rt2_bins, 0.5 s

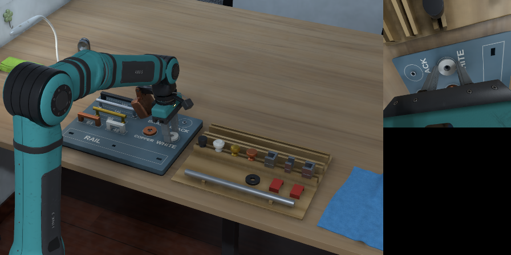R 688 -141 788, -1 -10 -100, -99 16 0, 41. Camera -801 -661 1935, 78 24 -58, 28 -96 -2

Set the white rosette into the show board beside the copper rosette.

0 129 128 126 139 127 129 252
